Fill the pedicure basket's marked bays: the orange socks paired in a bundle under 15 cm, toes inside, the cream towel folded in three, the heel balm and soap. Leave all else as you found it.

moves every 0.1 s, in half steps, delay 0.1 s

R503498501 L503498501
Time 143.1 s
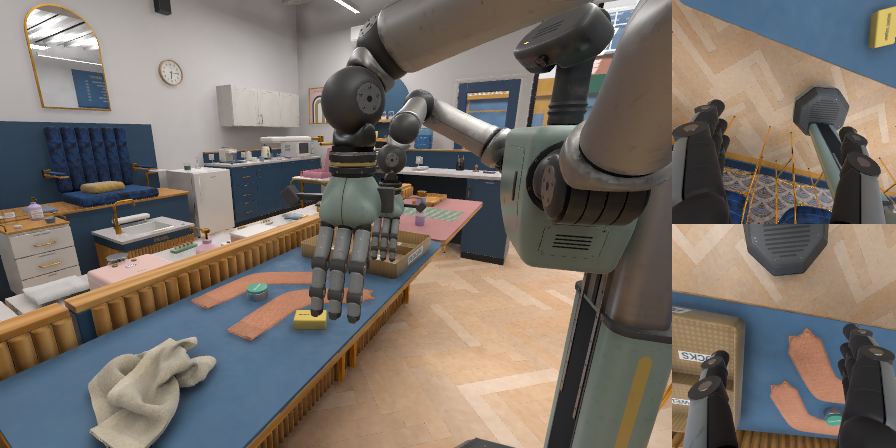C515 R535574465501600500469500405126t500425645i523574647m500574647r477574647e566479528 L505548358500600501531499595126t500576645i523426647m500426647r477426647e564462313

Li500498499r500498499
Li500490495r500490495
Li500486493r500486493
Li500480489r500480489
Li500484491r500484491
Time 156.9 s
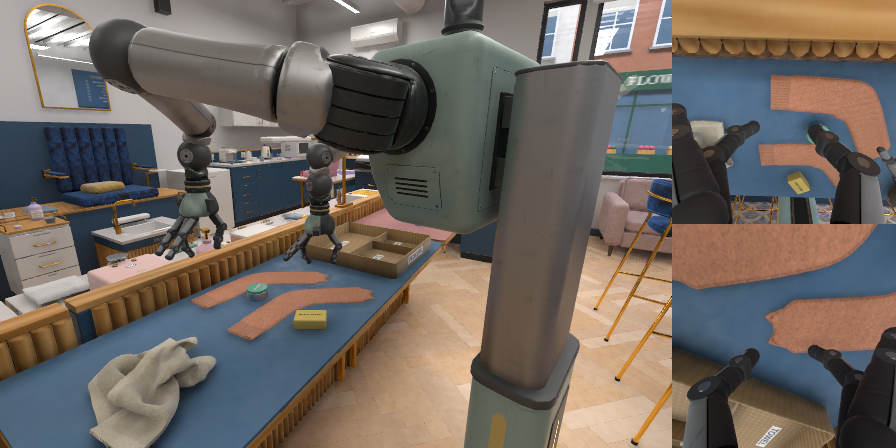C515 R487595489500600500400500499056t500462645i523603629m500536646r477603629e542485521 L413572453500600500557500582056t500538645i523398629m500464647r477398629e425473385

R500526494 L498582494
R500526496 L498584496
R501526497 L497582497
R501524497 L499574498
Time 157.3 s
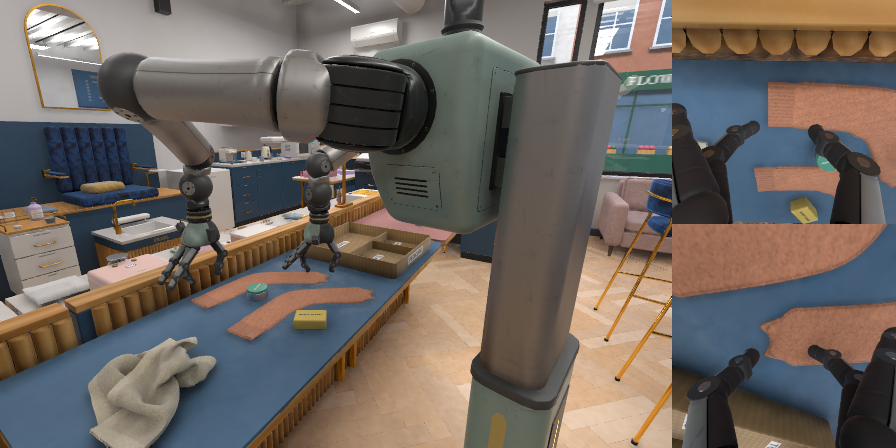C515 R487601488499600500400499500056t500462645i523603629m500536646r477603629e541490520 L412593452500600500558500581056t500538645i523398629m500464647r477398629e424486389

R502520499 L501560497
R504514498 L504542498
R504508498 L504524498
L503516497
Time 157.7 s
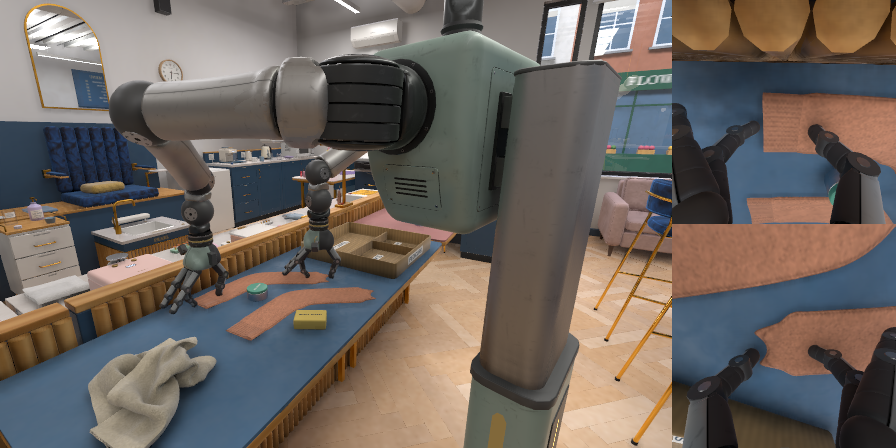C515 R486605487499600500400499500056t500462645i523603629m500536646r477603629e540492519 L411604452499600500558500581055t500537645i523398629m500464647r477398629e424492391

hold
Lt500502501
hold
Rt500501500m500499501 Lt500500501m500502500
Rt500505500m500495500 L501508497t500496501m500505500
R502502499 L501502497
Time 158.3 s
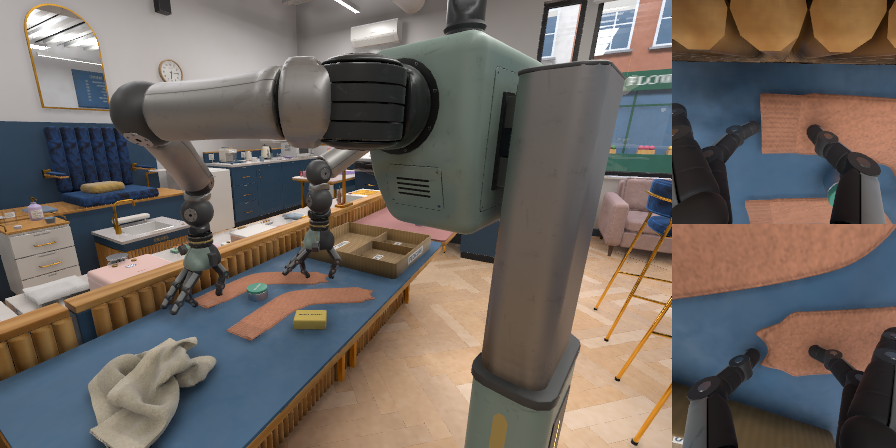C515 R487605487499600500400499500056t500463645i523603629m500536646r477603629e540493519 L411604452500600502558499581054t500536644i523398629m500464646r477398629e424492390

R500502500 L503500497m500505500
R500502500t500505500m500496500 L504502498t500496500m500505500
R500502500t500505500m500496501 L504502498t500495500m500505500
R500502500t500505500m500496501 L504502498498500501500t500495500m500505500
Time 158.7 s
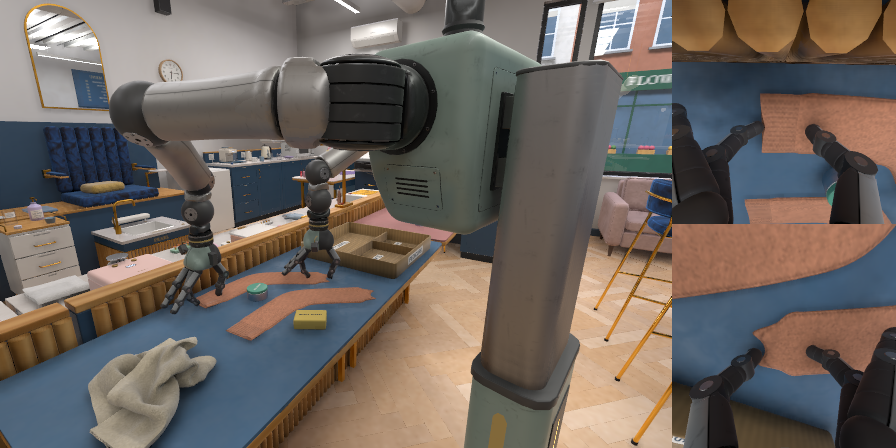C515 R486605487499600500400499500049t500466645i523603629m500533646r477603629e540493519 L412604452500600501558499581045t500533645i523398629m500470646r477398629e424492391

R498502501t500505500m500496501 L504502498m500505500
R500502500t500505500m500495500 L504502500t500495500m500505500
R500502500t500505500m500495500 L504502500t500495500m500504500
R500502500t500505500m500495500 L504502500m500504500
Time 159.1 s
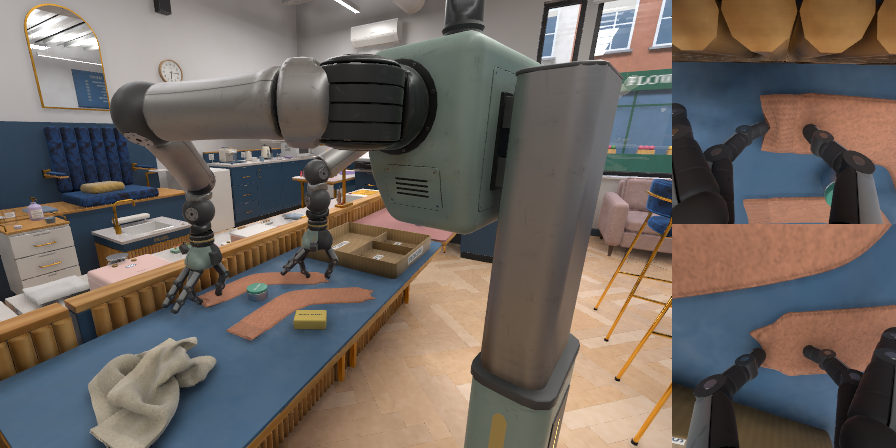C515 R485605487499600500400499500041t500471645i523603629m500529646r477603629e539493519 L412604453500600501558499581036t500530645i523398629m500476646r477398629e425492391

R500502500t500505500 L504502498t500495500m500504500
R500502500t500505500m500495500 L504502498m500504500
R500502500t500505500 L504502498t500495500m500504500
R500502500t500505500m500496500 L504502500m500504500
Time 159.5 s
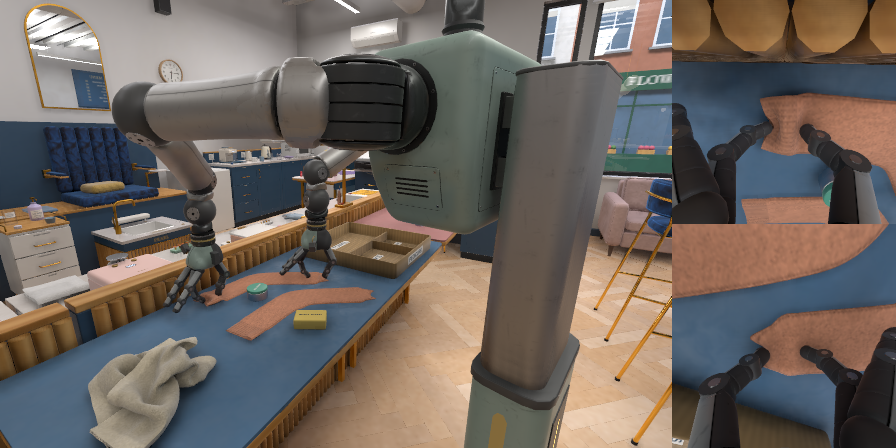C515 R484605487499600500400499500032t500475645i523603629m500525646r477603629e539493518 L412604454500600501558499581029t500527645i523398629m500480646r477398629e425492392

R500502500t500505500m500496500 Lt500496500m500504500
R500502500t500505500m500496500 L504502498t500496500m500504500
R500500500t500505500m500496500 L504502500t500496500m500505500
R500500500t500505500m500496500 Lt500496500
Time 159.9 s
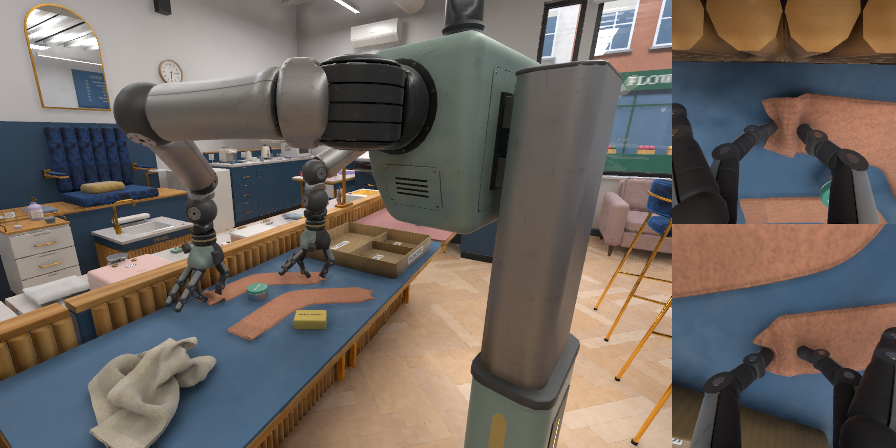C515 R484605487499600500400499500025t500480645i523603629m500522646r477603629e539493518 L413604454500600501558499581022t500524645i523398629m500484646r477398629e425492392

R498500501t500505500m500496500 L504502498t500496500m500505500
R497500499t500505500m500496501 L504500498t500496500m500505500
Rt500505500m500496501 L506502500t500496500m500505500
R500500500t500505500m500496500 L504502500t500496500m500505500
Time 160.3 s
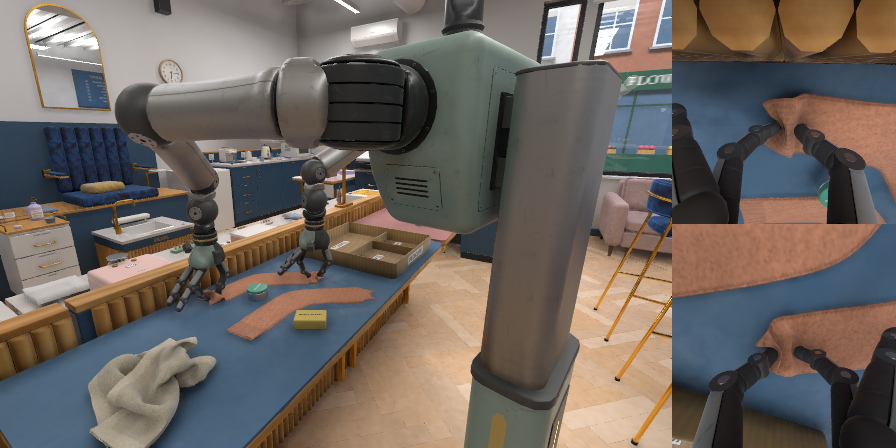C515 R483605487499600500400499500015t500485645i523603629m500518646r477603629e538493518 L413604455500600501558499581013t500520645i523398629m500489647r477398629e425492393

R500500500t500505500m500495500 L504500500t500496501m500505500
R499502498t500505500m500495500 L504500500m500505500
R497500499t500505500m500495500 L504500500t500496501m500506500
Rt500505500m500495500 L504500500t500495500m500506500
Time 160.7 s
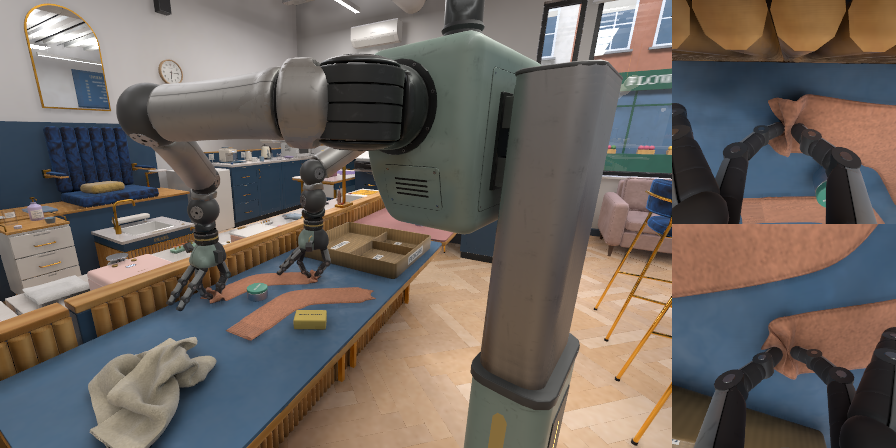C515 R482605487499600500400499500006t500490645i523603629m500514646r477603629e537493517 L414603456500600501558500581005t500516645i523398629m500494647r477398629e425492393

R500488500t500505500m500495500 L504488498t500495500m500506499
R502474499t500506500m500495500 L504470498t500494500
R500452500m500494500 L504442500t500493499
R501436497m500493499e502456499 L505422502t500495498m500509496
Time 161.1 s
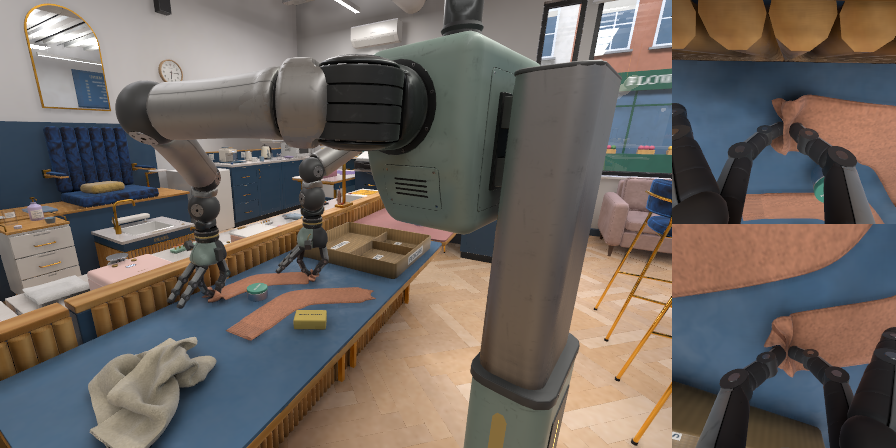C515 R481603487499600500400499500001t500493646i523603629m500512647r477603629e538491518 L414601456500600500558500581001t500515646i523398629m500495648r477398629e425490393

R500426500t500504498m500496498e504446500 L505410502t500489495i500504504m500519491r500504504
R502428499t500510495i500499501m500486494r500499501 L506412500t500484492i500506505m500526485r500506505
R506428500500498500500t500516492i500495504m500478489r500495504 L513416499500498500500t500482491i500506505m500528484r500506505
R514430498t500519490i500492506m500472486r500492506 L524420496i500506505r500506505
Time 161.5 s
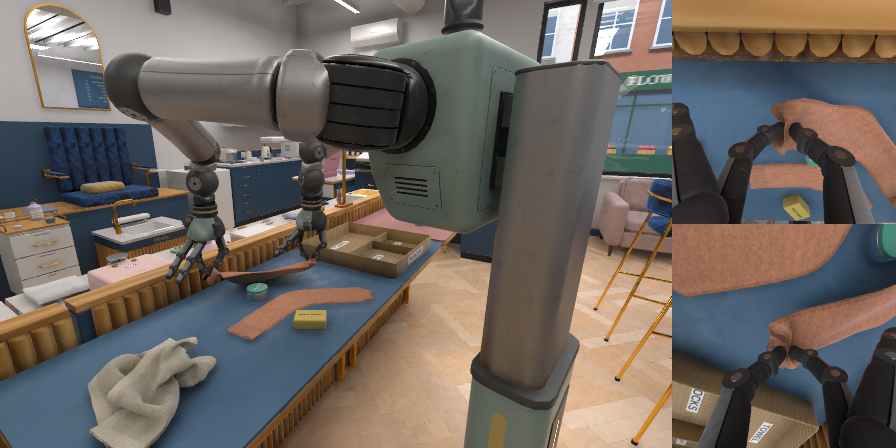C515 R481588487499600500400499500000t500494646i523603629m500512648r477603629e540481518 L415584456499600501558500581001t500514646i523400632m500495648r477400632e425481390

R530438498499496498500i500493506r500493506 L540430492498496501500i500506505r500506505
R543446499499494498500i500494505r500494505 L556438489500494500500i500507505r500507505e506464493
R551456498500492500500i500493505r500493505 L564452486500492500500e508460492
R554466499500492500500 L564462486500492500500e507470495
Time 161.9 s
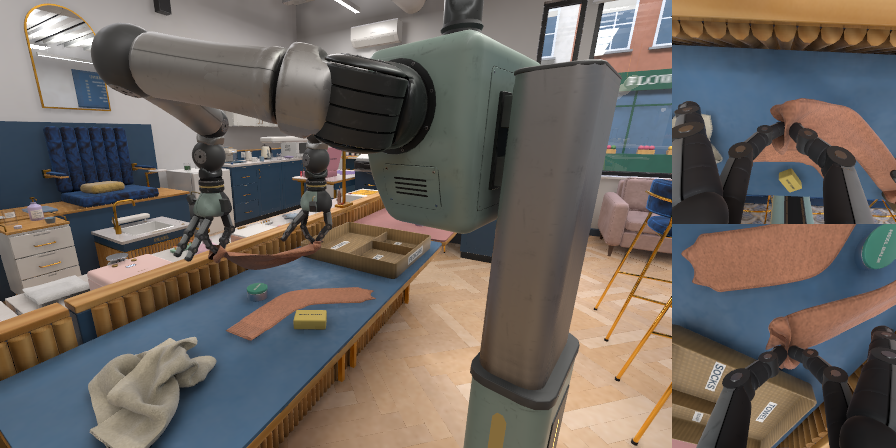C515 R486575487499600500400499497000t500495646i523596635m500512648r477596635e546473521 L422568455499600501556500583001t500514646i523407637m500495648r477407637e425472385

R547476498500494500500 L554474488i500504503r500504503e505480496
R534482499500496500500i500494503r500494503 L542480491500496500500i500505503r500505503e504484500
R519492499i500494504r500494504 L521490493i500504502r500504502e503490503
Ri500493504r500493504 L507496497i500501500r500501500e502496506
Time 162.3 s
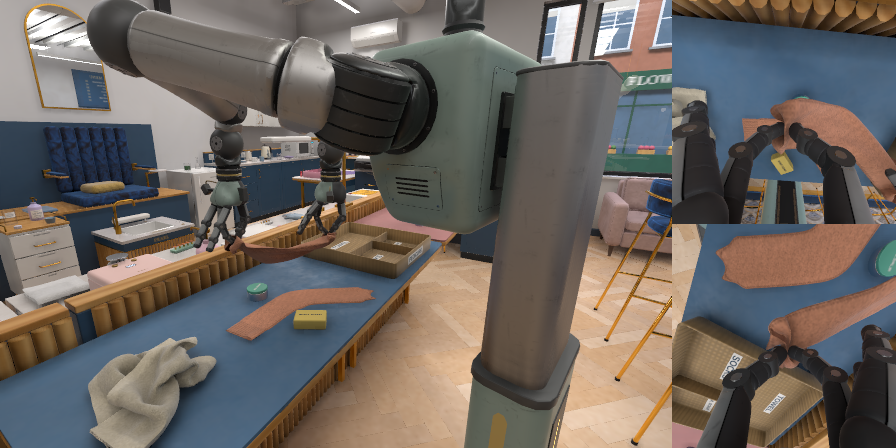C515 R496569487499600500400499492000t500495646i523587641m500512648r477587641e554469525 L435562452499600501551500586001t500514646i523414642m500495648r477414642e426465383

Ri500494503r500494503 L501500497499500498500i500501500r500501500e502498506
Ri500498501r500498501 Li500504502r500504502
Ri500498501r500498501
Ri500498501r500498501 Li500505502r500505502
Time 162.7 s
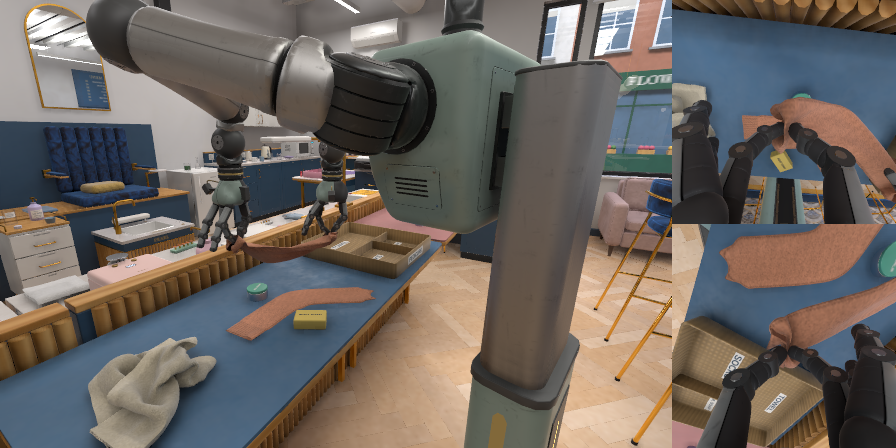C515 R496569487499600500400499492000t500495646i523581644m500512648r477581644e554469524 L435562452500600500551500586001t500514646i523417643m500495648r477417643e427465383

Ri500498501r500498501
R502498499 Li500503501r500503501
Ri500499500r500499500 Li500502501r500502501
hold
R505502496i500499500r500499500 L505502496
R512512486i500499500r500499500 L512512486
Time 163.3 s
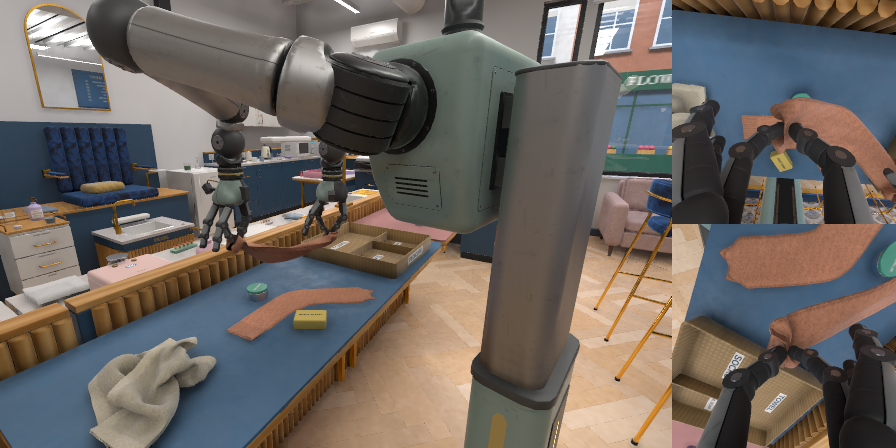C515 R496569487499600500400499492000t500495646i523579645m500512648r477579645e554469524 L435562452500600500551500586001t500514646i523422645m500495648r477422645e426465383

R519524473e488510496 L519526473
R524536460 L526540459
R529542451 L531548450
R533546449 L532552448
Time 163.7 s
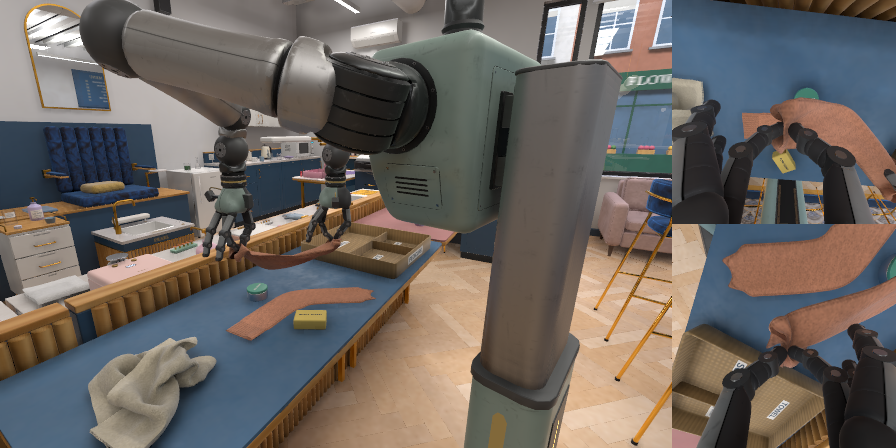C515 R500575480499600500400499492000t500495646i523578645m500512648r477578645e551473524 L439569445499600500551500586001t500514646i523422645m500495648r477422645e424469379

R533546449 L534552447
R533542449 L533550449
R534538447e470528486 L533548449
R533532449 L532544452
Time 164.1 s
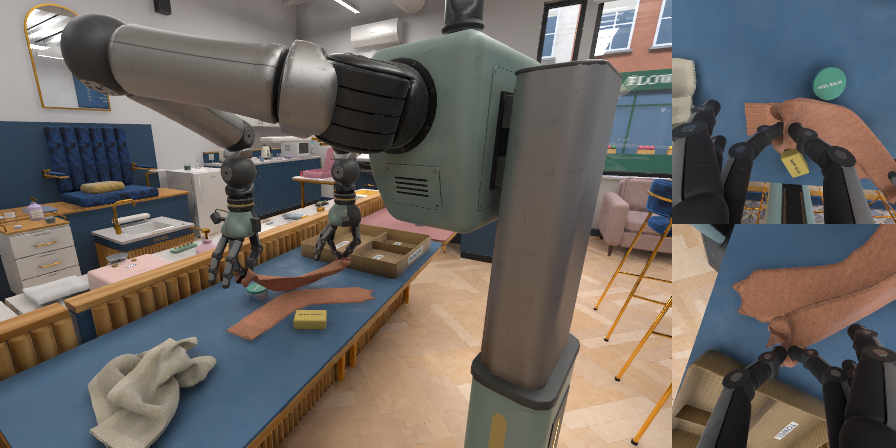C515 R507585469499600500400499492000t500495646i523578645m500512648r477578645e545480522 L446581434500600500551500586001t500514646i523422645m500495648r477422645e422476373

R529528455 L527538456
R524522464 L524530464
R518516475 L518522475
R512508488 L511510489
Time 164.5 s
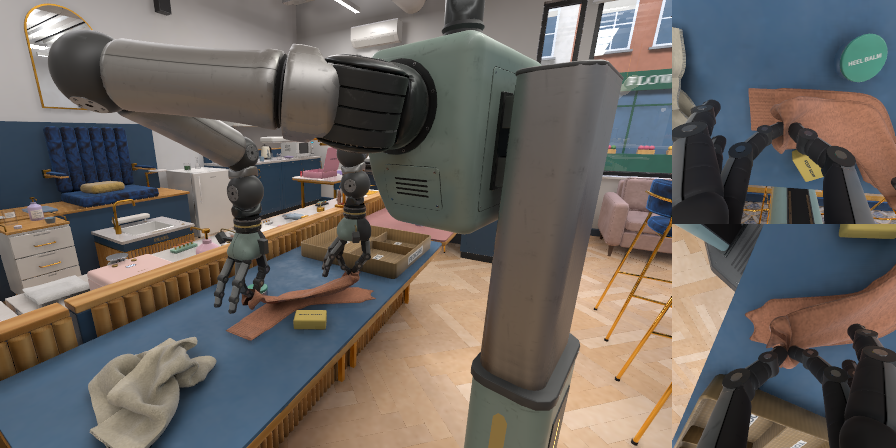C515 R512590461499600500400499492000t500495646i523578645m500512648r477578645e541484519 L450588426500600500551500586001t500514646i523422645m500495648r477422645e421480370

R506500498
hold
hold
L502498499
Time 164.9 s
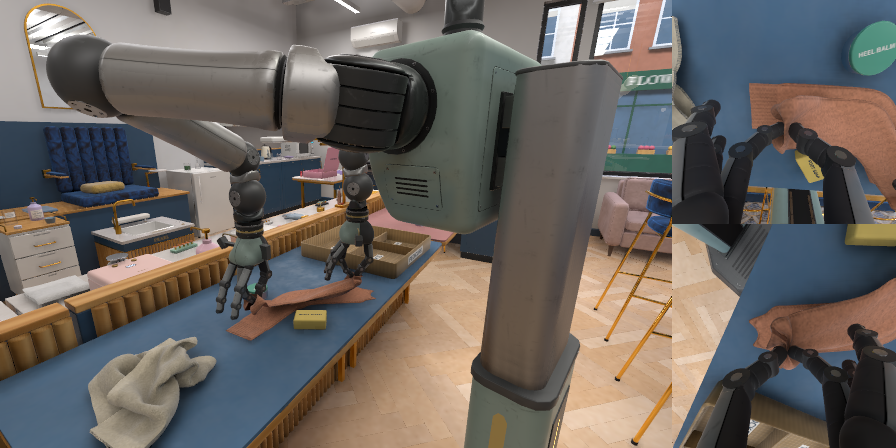C515 R513591459499600500400499492000t500495646i523578645m500512648r477578645e540485519 L451590424500600500551500586001t500514646i523422645m500495648r477422645e421481370

hold
hold
L500498500
hold
L502498499
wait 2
R502512499 L504512498
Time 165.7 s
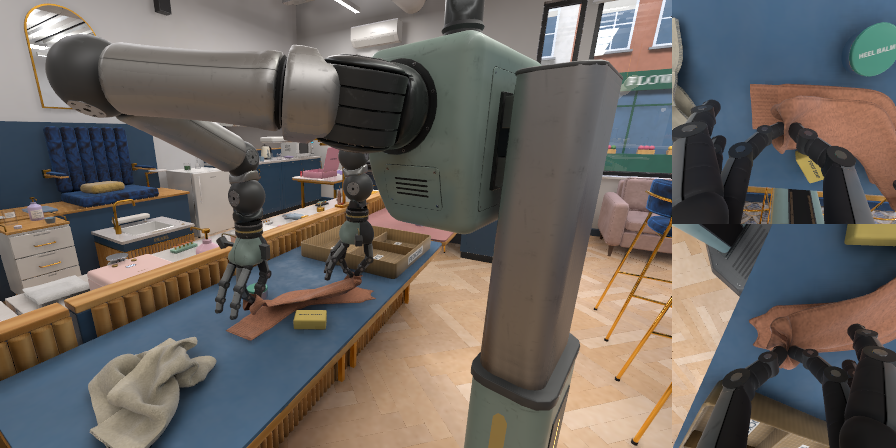C515 R513591460499600500400499492000t500495646i523578645m500512648r477578645e540485519 L451590424500600500551500586001t500514646i523422645m500495648r477422645e421481369

R503524501 L504524498e499512509
R503532501 L502532499e500512515
R502534504500500500500 L503536501e498522512
R501534502 L503536501e498526512
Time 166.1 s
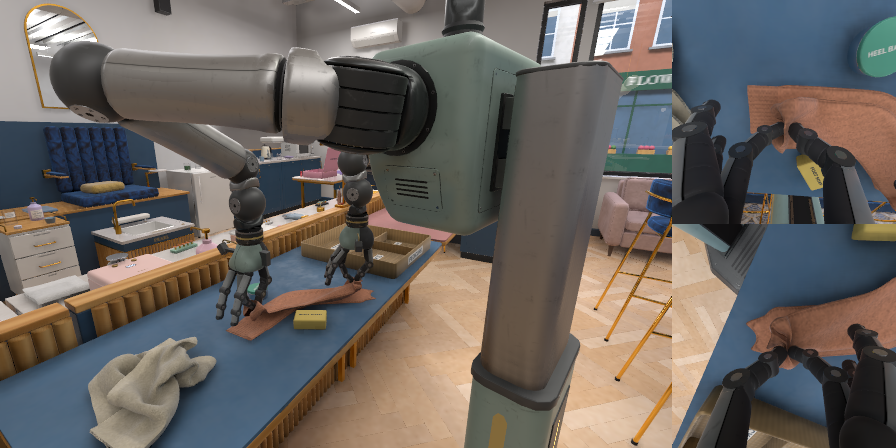C515 R513596460499600500400499492000t500495646i523578645m500512648r477578645e539489519 L451594424500600500551500586001t500514646i523422645m500495648r477422645e421483371

R503534501 L504534498e498534501
R503526501 L502526499e499532498
R503520501 L504520498e497526499
L502510499e497514497
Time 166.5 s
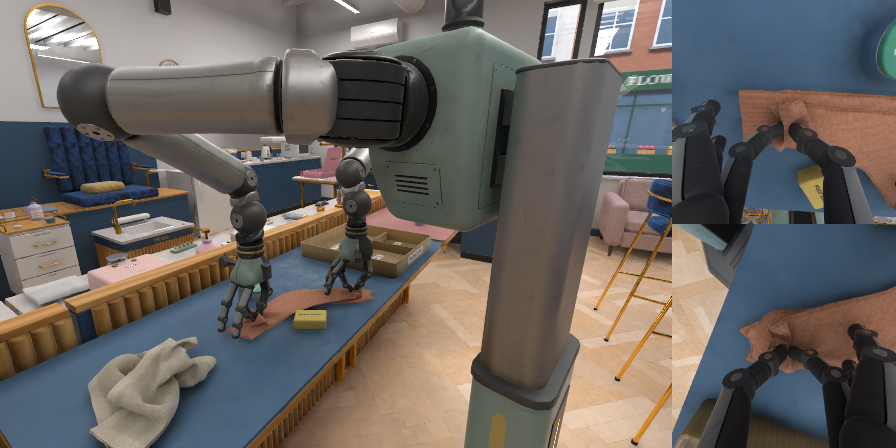C515 R513603460500600500400500492000t500495646i523578645m500512648r477578645e539495518 L451602424500600500551500586001t500514646i523422645m500495648r477422645e421491372

R503502501
hold
L503500501
Rt500518491m500473487 Lt500483492m500526485
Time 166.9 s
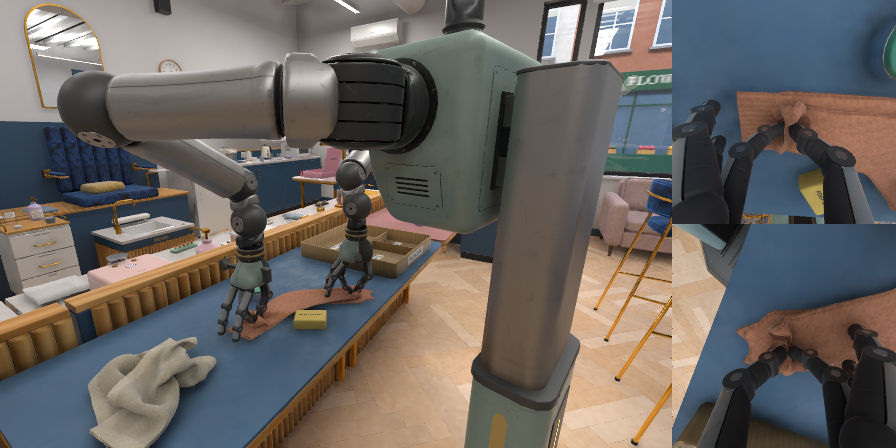C515 R513604460499600500400499492000t500495646i523578645m500512648r477578645e539495518 L451603424499600500551500586001t500514646i523422645m500496648r477422645e421492371

R506502500t500505496i500506497m500486493r500506497 L501498497t500491495i500494497m500514491r500494497
R509500501t500480500i500514492m500510499r500514492 L500498496t500507499i500484491m500491498r500484491
R511500500t500466500i500519489m500528499r500519489 L500498496t500518499i500481489m500474499r500481489
R511500500t500465499i500515490m500533499r500515490 L500498496t500521500i500483489m500471499r500483489
R509500501t500472498i500511492m500532498r500511492 L500498494t500521500i500488491r500488491
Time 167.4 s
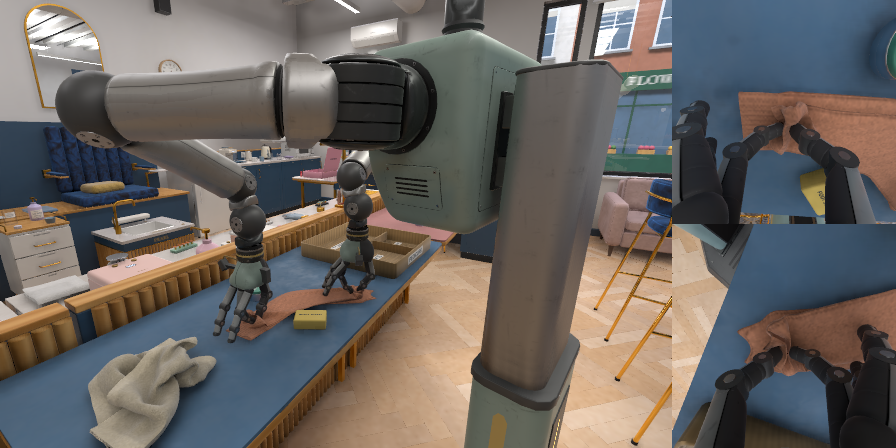C515 R514604460500600500400500492030t500477647i523592637m500524647r477592637e539495519 L450603424500600500551500586020t500522645i523406637m500483647r477406637e421492370

R509498501t500484498i500508494m500523497r500508494 L500498494m500490500
R509498501t500492499m500515497 L500496496t500506499
R509498501t500497500m500503500 L500496496t500501500r500498498
R511498500m500494501 L498498494t500497500i500499499
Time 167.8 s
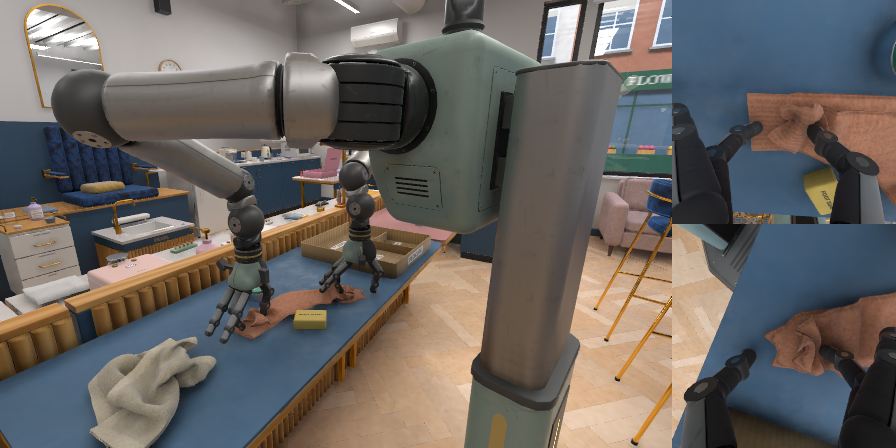C515 R515604460499600500400499492076t500457645i523602630m500550645r477602630e540495519 L450603423500600500551500586051t500537645i523398630m500468646r477398630e421491369

R511498500m500490502 L498498494
R509498501 L500498496r500498498
R509498501 L500498496
R509500501 L500498494
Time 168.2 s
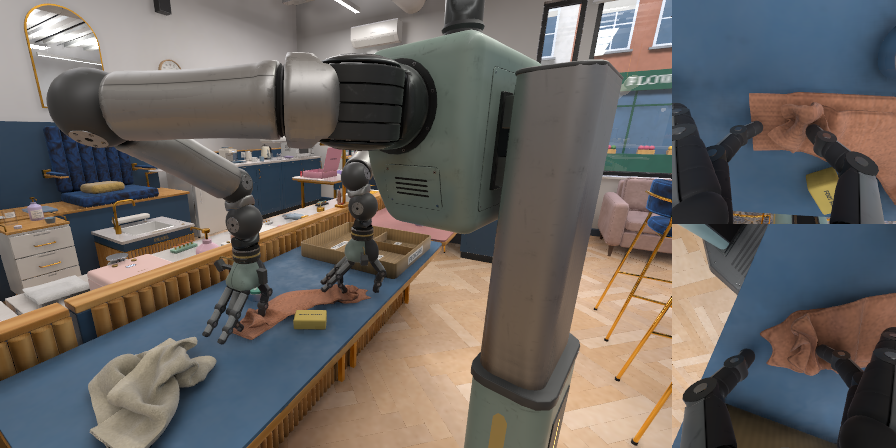C515 R517604460499600500400499492070t500456645i523602629m500544646r477602629e541495520 L449603422500600500551500586049t500535645i523399630m500468647r477399631e421491368

R511500500 L500496494
R511498500 L500496494i500498498
R509494501 L500494494
R503476497 L500476496
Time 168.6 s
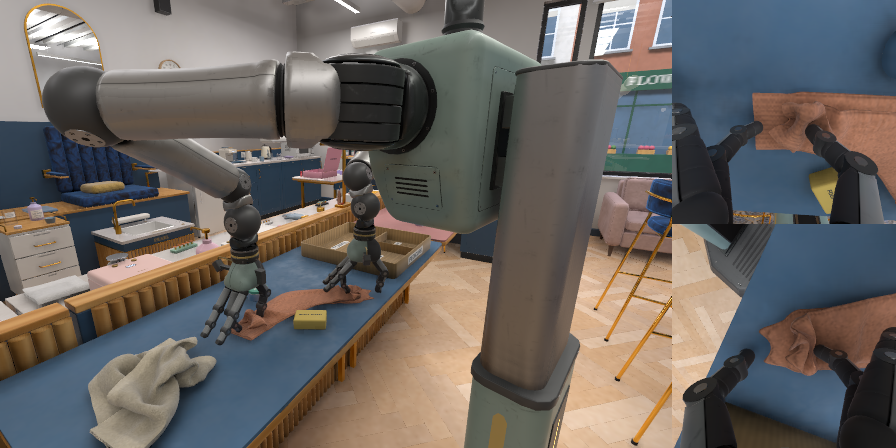C515 R519604461500600500400499492069t500456645i523602629m500542646r477602629e542495520 L449602420500600500551500586048t500534645i523399630m500468647r477399631e420491366

R495458493e492464497 L500454496
R484458492 L497432493
R478468494 L492420486
R485484495 L485426469
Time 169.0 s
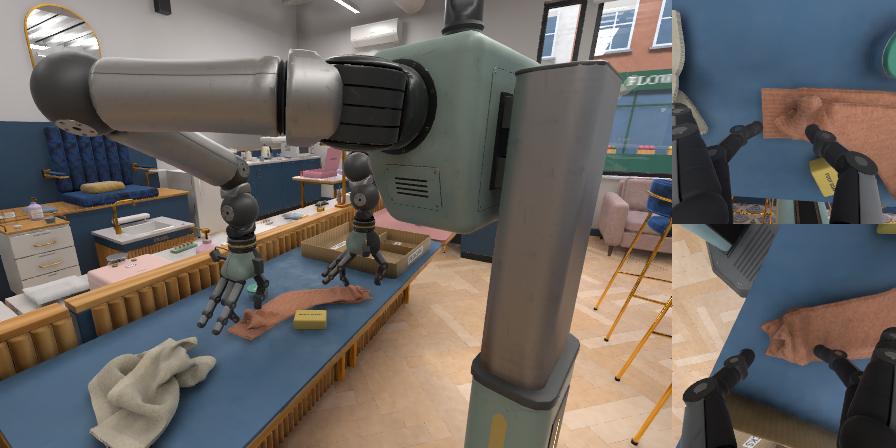C515 R517597460499600500400499492068t500456645i523602629m500542646r477602629e540490520 L448593419500600500551500586048t500534645i523399631m500468647r477399631e421486362

L474438454e511470428
L465456437e518484412
L459474428e523500410
L463484431498500501500
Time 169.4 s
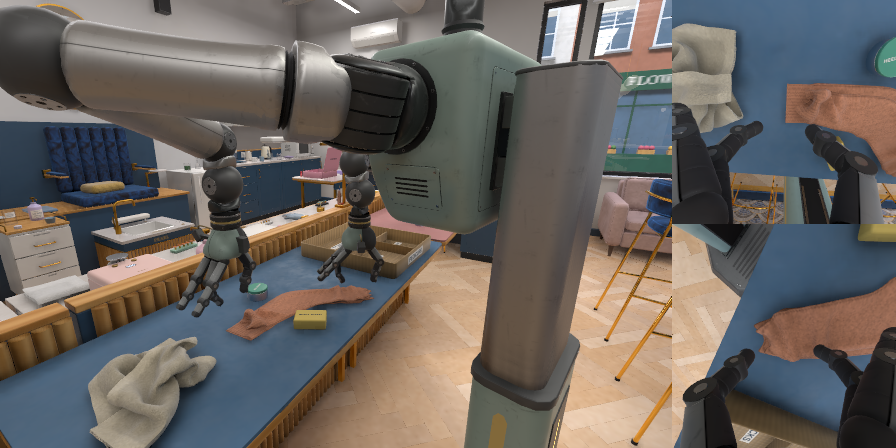C515 R515595459500600500400500492068t500456645i523602629m500542646r477602629e539488519 L442580410500600501551500586048t500534645i523399631m500468647r477399631e423480346

L466486438
L472488449
L480490463
L492494480
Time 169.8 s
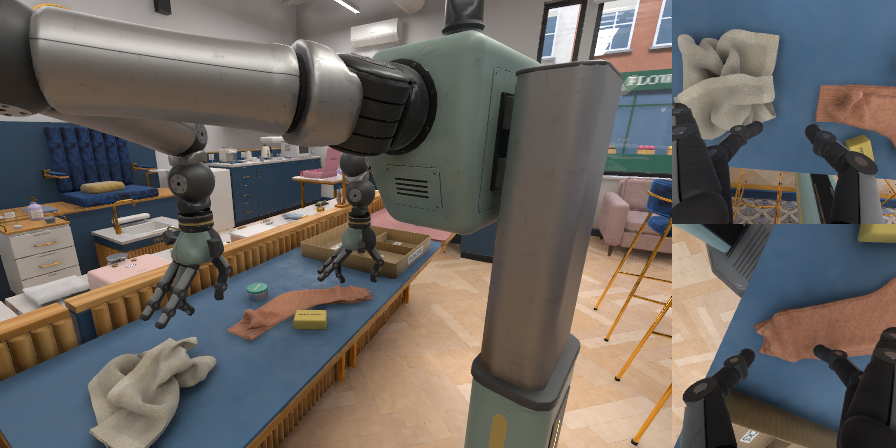C515 R515595459500600500400500492068t500456645i523602629m500542646r477602629e540488519 L435578397500600501551499586048t500534645i523399631m500468647r477399631e429483328

hold
hold
hold
hold
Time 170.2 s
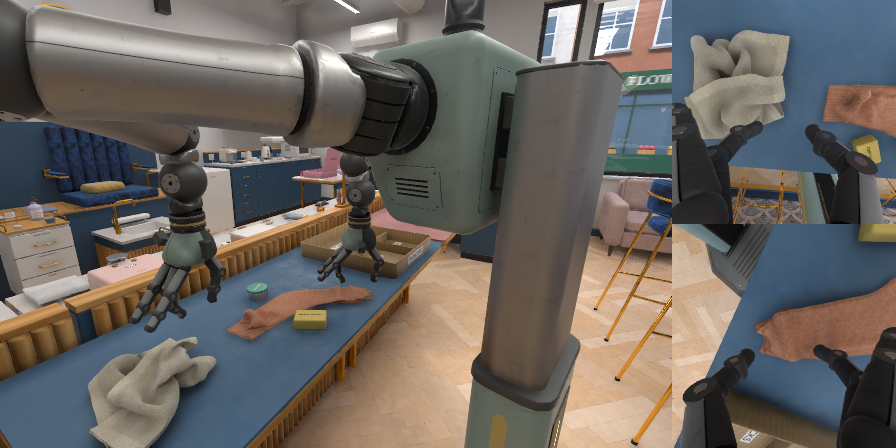C515 R515595459500600500400500492068t500456645i523602629m500542646r477602629e540488519 L433577394500600501551500586048t500534645i523399631m500468647r477399631e430484325

hold
R502514499
R503530501
R503540501
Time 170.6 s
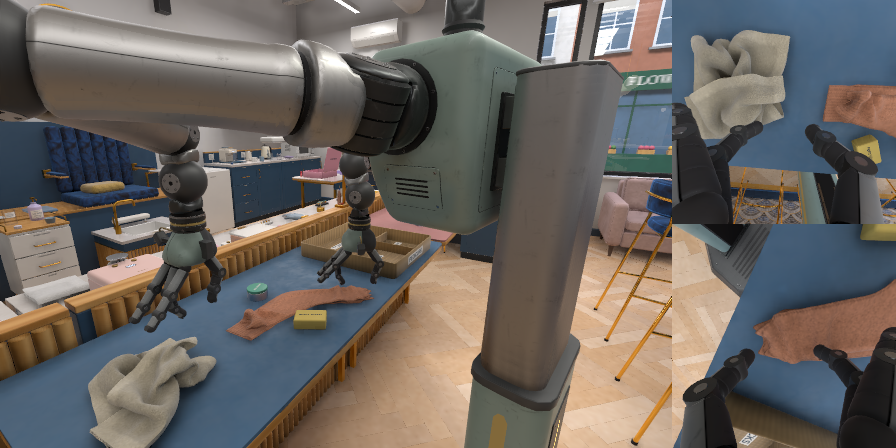C515 R515597459500600500400500492068t500456645i523602629m500542646r477602629e539489519 L433577394500600501551500586048t500534645i523399631m500468647r477399631e430484325

R501540502
R502532499
R504518498
R504508500
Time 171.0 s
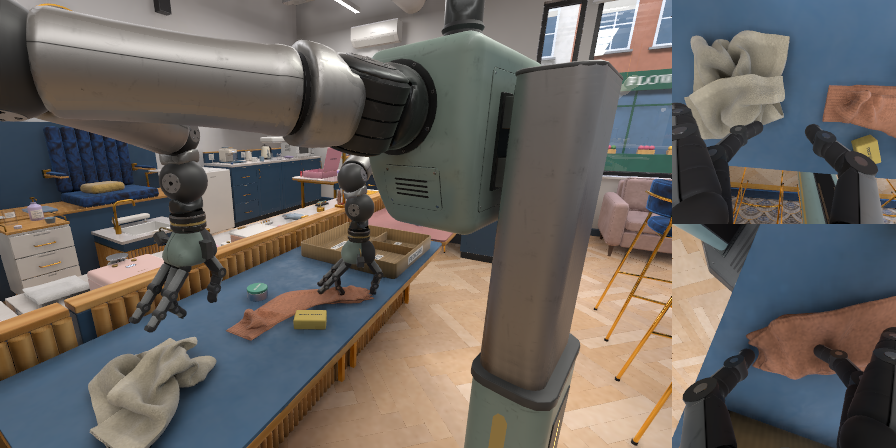C515 R514605459499600500400499492068t500456645i523602629m500542646r477602629e539496518 L433577394500600500551500586048t500534645i523399631m500468647r477399631e430484325

R504506500m500500501
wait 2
Rt500503500m500496501
R502502499t500505500m500495501
Rm500495501
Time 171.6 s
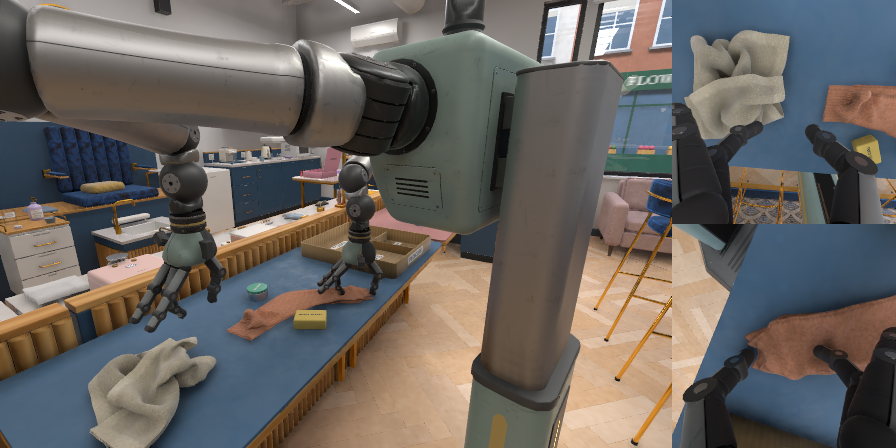C515 R514605459498600500400498492067t500457645i523602629m500541646r477602629e540496519 L433577394500600500551500586048t500534645i523399631m500468647r477399631e430484325

R502502499t500505500m500495501
R502502499t500505500m500495501
R500504500t500505500
R500504500t500505500m500495501
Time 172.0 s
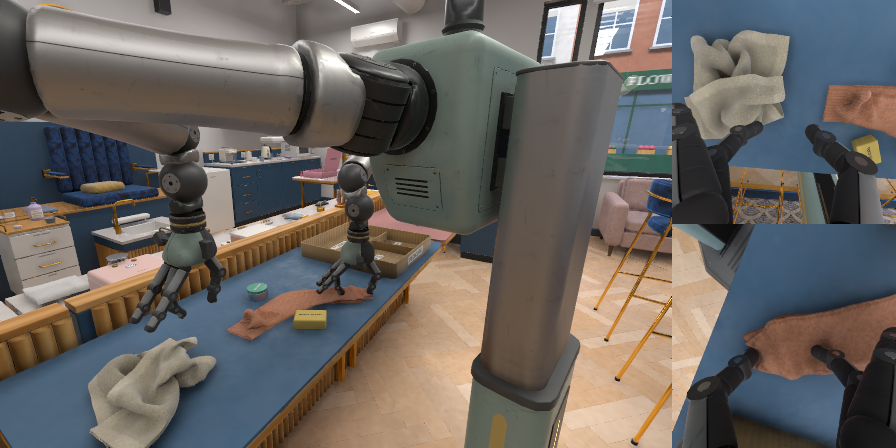C515 R513605459498600500400498492058t500463645i523602629m500538646r477602629e539496518 L433577394500600500551500586048t500534645i523399631m500468647r477399631e430484325

Rt500505500m500495501
R502504499t500505500
R500504500t500505500m500495501
R500504500t500505500
